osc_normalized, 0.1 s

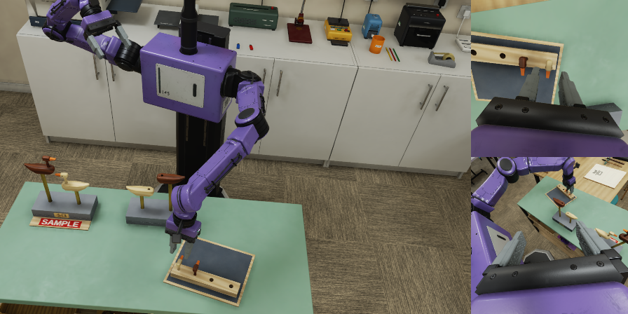R 312 -153 1283, 34 73 -59, 90 -44 -2, 94. L 694 253 886, 18 -1 -98, -3 -100 1, 38. Base. Camera 1422 572 2015, -72 -18 -67, -32 94 9

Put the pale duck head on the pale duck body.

[0.000, 0.000, 0.000, 0.000, 0.000, 0.000, -1.00, 0.005, 0.002, -0.012, 0.000, 0.007, 0.013, 0.20, 0.000, 0.000, 0.000]
